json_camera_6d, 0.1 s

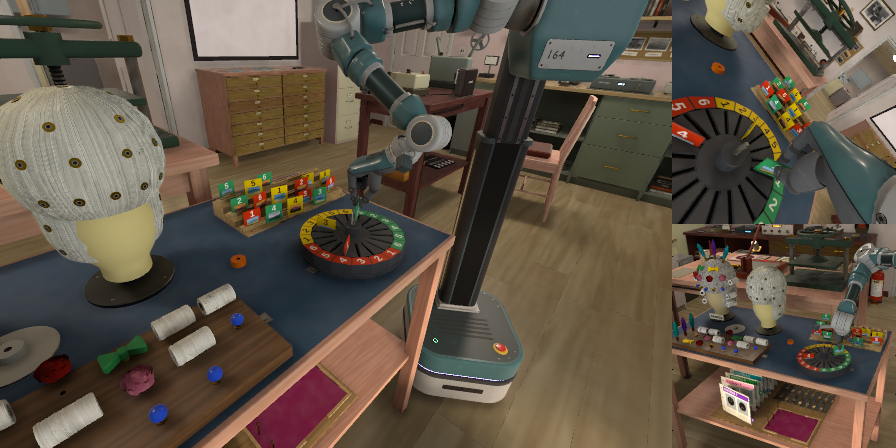R 53 -54 752, -13 76 63, -91 -34 22, 0, tips 15 39 124, 17 52 126, 6 45 63, -10 43 56, -22 41 51. Base. Camera 414, 4 -87 -50
{"arm": {"position": [0.053, -0.054, 0.752], "rotation": [-0.389, 0.547, -0.742, -0.912, -0.344, 0.225], "gripper": 0.000, "thumb": [0.015, 0.039, 0.124], "index": [0.017, 0.052, 0.126], "middle": [0.006, 0.045, 0.063], "ring": [-0.010, 0.043, 0.056], "little": [-0.022, 0.041, 0.051]}, "base": [0.000, 0.000, 0.000]}

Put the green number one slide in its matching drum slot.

{"arm": {"position": [0.053, -0.050, 0.754], "rotation": [-0.389, 0.540, -0.747, -0.912, -0.343, 0.227], "gripper": 0.000, "thumb": [0.017, 0.050, 0.120], "index": [0.019, 0.041, 0.121], "middle": [0.006, 0.044, 0.063], "ring": [-0.010, 0.044, 0.056], "little": [-0.021, 0.041, 0.051]}, "base": [0.000, 0.000, 0.000]}
